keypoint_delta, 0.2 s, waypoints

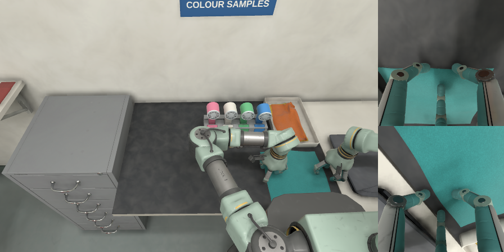R 560 871 447, -2 100 0, -50 -1 86, 49, tips 0 -33 147, 28 16 147, -28 16 147. L 320 872 448, 3 100 0, -50 1 86, 50, tips 0 33 147, 28 -16 147, -29 -16 147. Base. Camera 892, -1 78 63, 100 2 0

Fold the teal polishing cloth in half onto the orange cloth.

R500508500500499500500499500t500501500i500500500m500500500 L500507500496501503503500496t500499500i500500500m500500500 B500501500
